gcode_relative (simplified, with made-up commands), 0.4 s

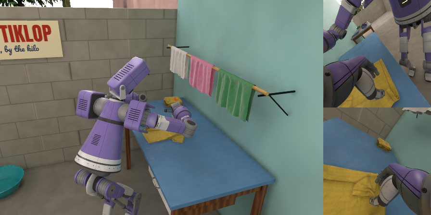R 576 -194 875, 1 0 -100, 94 33 1, 44, tips 15 17 125, 21 76 125, 4 76 125, -12 77 121. L 435 -11 872, 0 0 -100, 63 78 0, 44, tips 15 -17 124, 21 -76 125, 4 -76 125, -12 -77 122. Base. Camera -1021 -858 1804, 82 40 -42, 45 -89 3

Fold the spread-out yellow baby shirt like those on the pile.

T1 G91 G1 X-16.9 Y-17.9 Z22.2 A0.0 B0.0 C0.0 S43.9
T2 G91 G1 X-8.7 Y-9.7 Z17.2 A0.0 B0.0 C0.0 S44.2
